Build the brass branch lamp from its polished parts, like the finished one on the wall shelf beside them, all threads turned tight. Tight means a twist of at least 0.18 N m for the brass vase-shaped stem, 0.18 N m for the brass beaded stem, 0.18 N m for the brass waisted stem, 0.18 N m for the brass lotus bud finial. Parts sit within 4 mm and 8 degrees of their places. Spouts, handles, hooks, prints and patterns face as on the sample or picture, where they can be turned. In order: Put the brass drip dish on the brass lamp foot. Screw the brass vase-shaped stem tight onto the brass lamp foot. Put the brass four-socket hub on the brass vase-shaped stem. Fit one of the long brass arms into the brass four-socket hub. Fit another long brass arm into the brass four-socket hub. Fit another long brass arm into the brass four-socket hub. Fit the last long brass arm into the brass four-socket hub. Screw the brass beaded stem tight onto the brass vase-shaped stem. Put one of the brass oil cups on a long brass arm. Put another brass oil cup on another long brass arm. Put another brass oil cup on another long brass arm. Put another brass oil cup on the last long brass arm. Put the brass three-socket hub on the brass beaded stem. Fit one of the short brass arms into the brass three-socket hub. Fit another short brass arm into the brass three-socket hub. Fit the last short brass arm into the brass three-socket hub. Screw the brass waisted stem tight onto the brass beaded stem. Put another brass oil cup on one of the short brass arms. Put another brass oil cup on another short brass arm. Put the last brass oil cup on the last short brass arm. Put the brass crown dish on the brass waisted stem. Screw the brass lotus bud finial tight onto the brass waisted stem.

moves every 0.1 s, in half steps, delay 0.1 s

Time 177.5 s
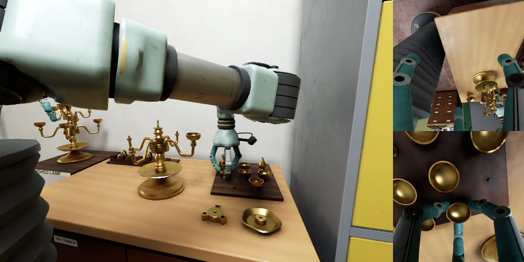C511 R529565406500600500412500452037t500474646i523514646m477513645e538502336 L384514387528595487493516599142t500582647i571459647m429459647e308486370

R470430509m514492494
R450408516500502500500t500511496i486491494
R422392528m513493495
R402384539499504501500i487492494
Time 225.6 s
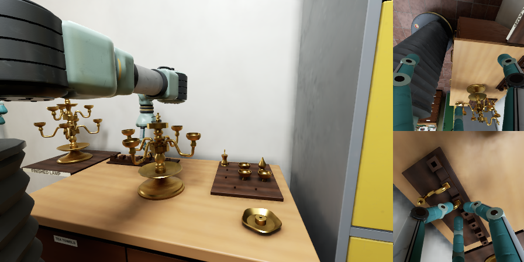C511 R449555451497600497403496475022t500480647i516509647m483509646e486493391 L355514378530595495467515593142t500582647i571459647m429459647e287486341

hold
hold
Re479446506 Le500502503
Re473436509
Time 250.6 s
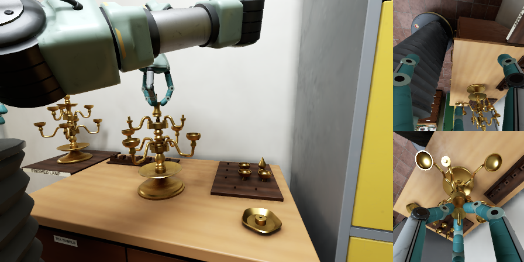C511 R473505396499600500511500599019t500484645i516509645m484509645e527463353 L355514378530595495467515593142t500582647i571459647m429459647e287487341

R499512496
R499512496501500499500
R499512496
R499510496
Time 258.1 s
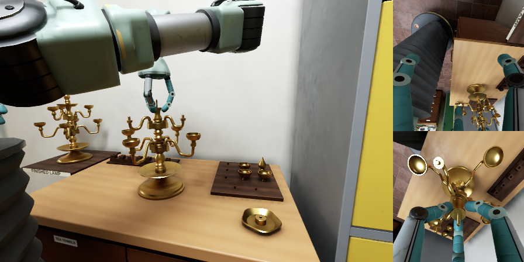C511 R473509396500600500519500598025t500480647i519511647m482510647e527466354 L355514378530595495467515593142t500582647i571459647m429459647e287487341

R499496499500504500500t500505498i493496497m507496497
R499496499500532500500t500508496i489494495m512493494
R497496497500568500500t500507497i493496496m509495495
R497496497500602500500
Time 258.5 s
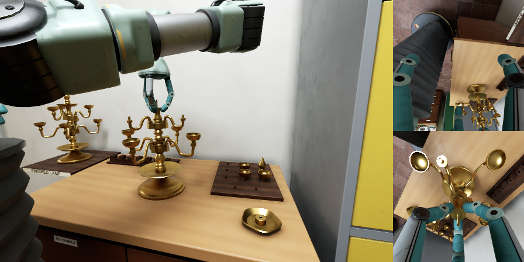C511 R473509396500600500519500598019t500483646i515508646m484509646e527466354 L355514378530595495467515593142t500582647i571459647m429459647e287487341

R497496497501630499500t500506497e497502506
R497496497501648499500i493498497
R497496497501656499500m508494496
R497494497500660500500t500506497i492497496
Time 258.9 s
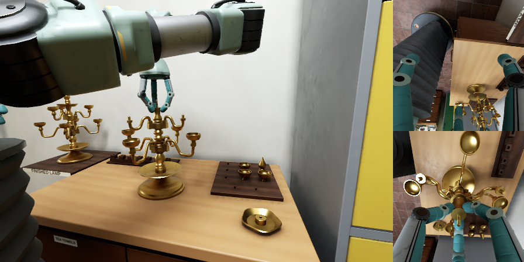C511 R473509396501600500574500567019t500483646i515508645m485510646e527467354 L355514378530595495467515593142t500582647i571459647m429459647e287487341

R499496496500662500500t500507497i491497496m509493495
R499494496500662500500m509492495
R499496496500662500500i491496496
R499494496500662500500
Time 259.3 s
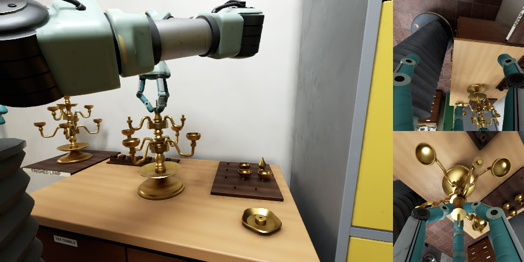C511 R473510396500600500600500491019t500483646i515508645m485509646e527468355 L355514378530595495467516593142t500582647i571459647m429459647e287487341

R499494496500662500500e495504507
R499494496499662499500i491497496
R497496497499662499500t500508496i489496495m510492494
R496496496500662497500t500507497i491497496m508492495
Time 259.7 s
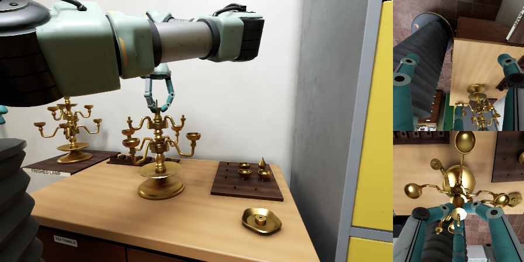C511 R473510396500600499561500421019t500483646i516508646m485509646e527470355 L355514378530595495467516593142t500582647i571459647m429459647e287487341

R496496496500664497500
R496494496501664499500t500508496i489496495m510491494
R497494497500664500500t500509496i487496494m511491493
R497494497500662500500t500511495i486495493m512490492
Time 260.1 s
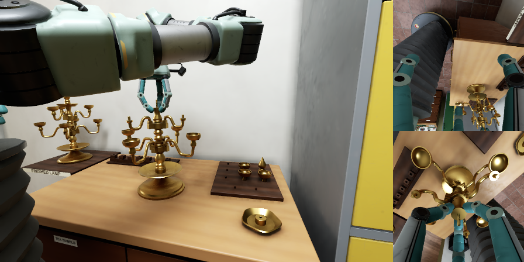C511 R473510396500600499482499402018t500483646i516508646m485509646e527472356 L355514378530595495467515593142t500582647i571459647m429459647e287487341

R497494497500662500500
R496494496500662500500e497504506
R496494496500662500500
R497494497500662500500
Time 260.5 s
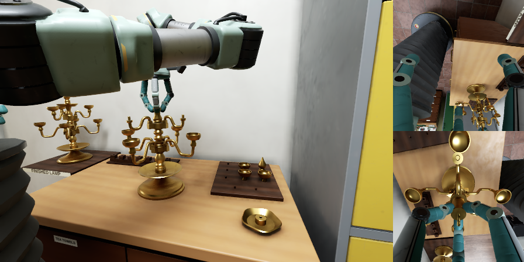C511 R473510396499600500415499447018t500483646i515508645m485508646e527474357 L355514378530595495467515593142t500582647i571459647m429459647e287487341

R497494497500662500500
R497494497500662500500
R497494497499658499500
R497494497500648500500
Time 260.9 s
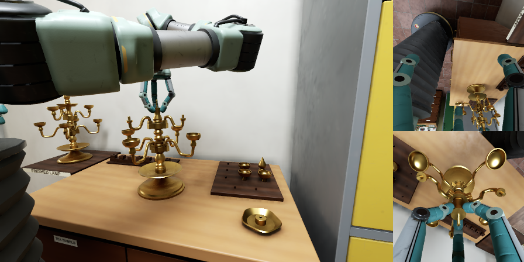C511 R473510396499600500404499527018t500483646i515508645m485508646e527475357 L355514378530595495467515593142t500582647i571459647m429459647e287487341

R497494497500622500500
R497494497501592499500t500507497i491498497m508493496
R497494497501556499500t500509496i490497496m510493495
Rt500508496i491498496m508493495
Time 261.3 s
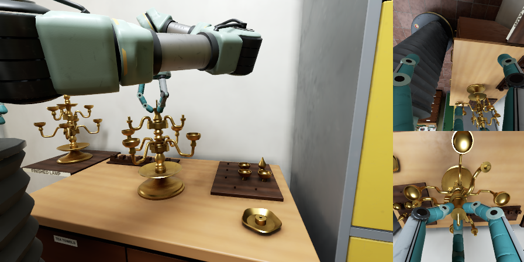C511 R473510396500600500438500578018t500483646i515508646m484508646e527477358 L355514378530595495467515593142t500582647i571459647m429459647e287487341

R497494497500512500500
Ri491497495m510493494
Rt500507497i492497497m509494496
Ri492497496m509494495
